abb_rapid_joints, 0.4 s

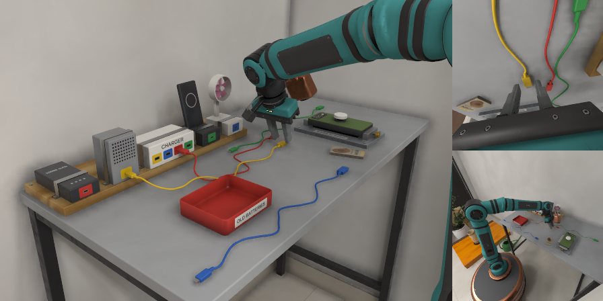R joints 30 1 108 -25 63 75, 565 -392 29, -4 -41 -91, 100 -10 0, 30. Camera 131 576 431, 49 -78 -39, -85 -53 0
MoveAbsJ [30.4,1.4,107.7,-24.7,62.6,75.1], vmax, fine, tool0;
g_MoveTo 29.8;

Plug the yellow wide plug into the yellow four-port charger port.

MoveAbsJ [30.4,1.8,108.9,-25.1,61.2,75.9], vmax, fine, tool0;
